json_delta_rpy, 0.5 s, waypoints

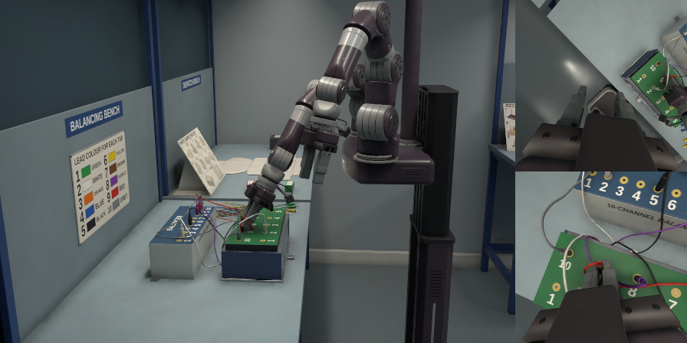R 451 249 137, 47 26 -84, 49 -87 0, 11. L 248 445 338, 21 14 -97, 58 -82 1, 50. Base. Camera 222 1825 696, 11 -96 -24, -99 -11 -2

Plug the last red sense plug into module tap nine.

{"right": {"position": {"x": 0.1, "y": -0.4, "z": -2.7}, "rotation": {"roll": 0.3, "pitch": -0.3, "yaw": 0.0}, "grip": 0.27}, "left": {"position": {"x": -0.7, "y": -0.2, "z": -0.1}, "rotation": {"roll": 0.0, "pitch": -0.1, "yaw": 0.0}}, "base": {"forward": 0.1, "left": 0.1, "turn_left": 0.0}}
